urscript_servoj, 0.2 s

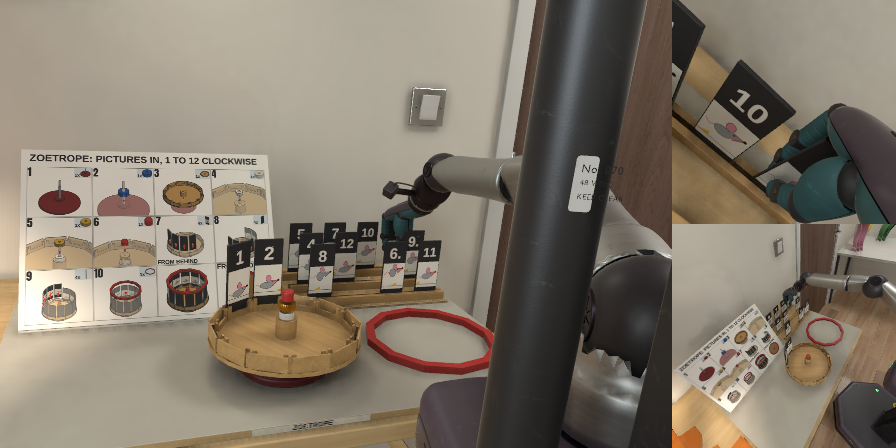R joints 11 81 59 31 -51 44 -14, 841 95 64, 4 1 -100, 90 43 4, 0, tips 16 39 124, 22 55 126, 4 53 125, -13 50 122, -27 49 109. Torso joints 667. Base. Camera -407 314 460, 96 -7 -26, -5 -100 8
servoj([0.1867, 1.4203, 1.0346, 0.5415, -0.8886, 0.7617, -0.2367])
rq_move(255)
set_thumb([0.016, 0.039, 0.124])
set_index([0.022, 0.055, 0.126])
set_middle([0.004, 0.053, 0.125])
set_ring([-0.013, 0.050, 0.122])
set_little([-0.027, 0.049, 0.109])
set_torso([0.667])
set_base([0.000, 0.000, 0.0000])

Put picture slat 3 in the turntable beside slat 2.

servoj([0.1845, 1.4063, 1.0379, 0.5345, -0.8837, 0.7793, -0.2384])
rq_move(254)
set_thumb([0.015, 0.047, 0.122])
set_index([0.021, 0.049, 0.124])
set_middle([0.004, 0.050, 0.124])
set_ring([-0.013, 0.049, 0.121])
